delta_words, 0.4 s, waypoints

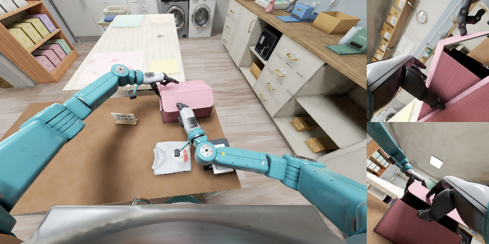R -20 418 354, -36 55 75, -9 -83 56, 28, tips 15 17 124, 15 77 125, 6 44 75. L -80 413 510, 46 85 26, -83 51 -21, 72, tips 15 12 123, 15 -106 123, 6 -44 74. Base. Head 0 54. Camera 1365, 0 81 58, 100 0 0

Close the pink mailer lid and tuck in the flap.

R left 18 away 3 tipnear 1 open 1t500500500i499499501m500500500 L down 5 tipaway 0 close 1t500501501i500500500m500500500 B500500500 E499499
